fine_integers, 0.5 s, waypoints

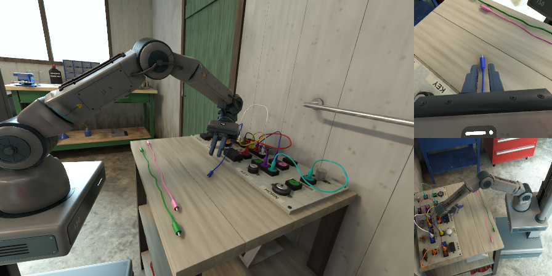R 572 51 69, -43 -60 -68, -81 59 -1, 18. Base. Camera 386 -521 318, 24 92 -31, 97 -23 7
57224,5103,6900,10673,-21090,4812,1770,0,0,0

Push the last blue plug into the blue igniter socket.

55355,2030,1471,10691,-20783,4902,1770,6,0,3
